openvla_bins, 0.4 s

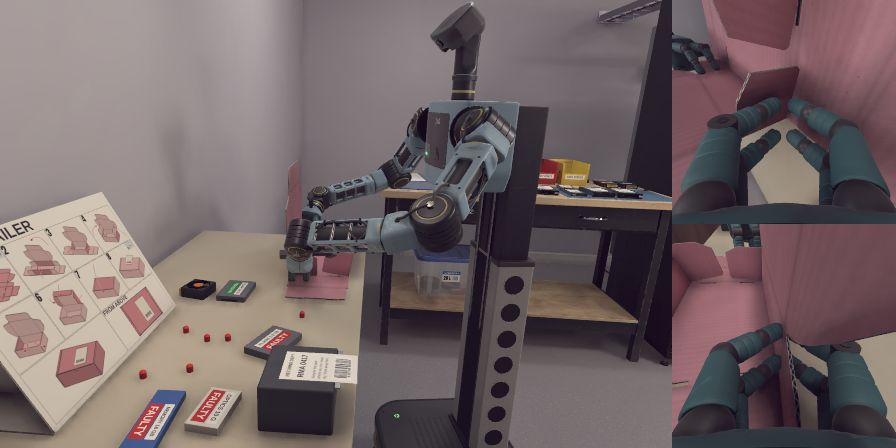R -115 35 1477, -26 58 -77, -96 -17 20, 0, tips 18 -7 129, 19 6 128, -19 5 129, -19 -8 129. L -101 118 1224, -10 40 91, 4 92 -40, 5, tips 19 11 131, 19 -10 131, -19 -11 131, -19 10 131. Base. Camera 464, 3 -97 -25

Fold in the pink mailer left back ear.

128 128 128 128 128 128 0 128 128 128 128 128 128 128 128 128 128 128 128 129 120 165 128 128 128 17 128 128 128 128 128 127 128 128 128 128 128 128 128 128 128
